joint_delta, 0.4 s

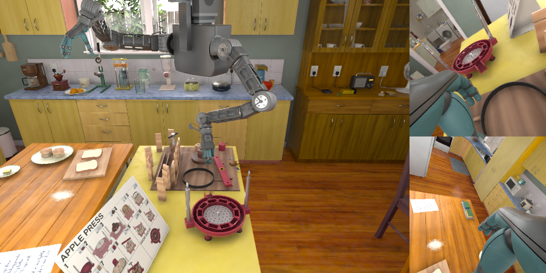R joints 92 43 -63 97 -115 94 -133, 602 -198 1525, 0 0 -100, 100 0 0, 96, tips 15 -12 123, 21 106 124, 4 106 125, -13 107 122. L joints 5 53 -76 121 -12 -97 134, 233 262 977, 2 2 -100, -57 -82 -3, 63, tips 15 -7 124, 24 -86 125, 6 -86 125, -10 -40 66. Torso joints 738. Base. Camera 1124 1054 1692, -67 -60 -44, -67 74 0

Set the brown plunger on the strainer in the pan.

L469379392487388409497501t500500500i500500500m500500500r500500500 B500500500
